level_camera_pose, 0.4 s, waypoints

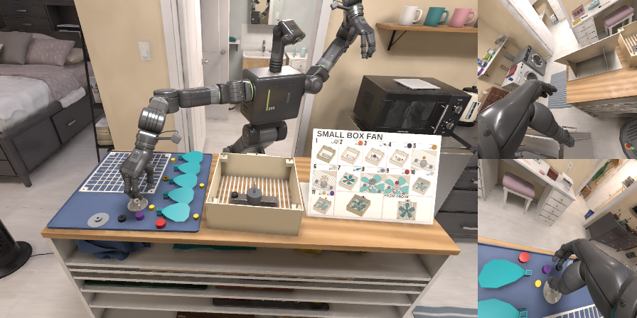R -286 532 620, 1 100 1, -43 1 -90, 32, tips 15 23 124, 24 70 126, 6 70 126, -10 41 66, -21 39 59. L 500 198 1160, 0 100 0, -40 0 92, 96, tips 15 12 123, 21 -106 124, 4 -106 125, -13 -107 122, -28 -104 102. Base. Camera 640, 2 55 84, 100 -3 0
R429633405501600501457501410032t500500500i500500500m500500500r500500500l500500500 L625549540500600500460500592096t500500500i500500500m500500500r500500500l500500500 B500500500

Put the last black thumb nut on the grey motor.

R410644399500600500449500414032l501500499
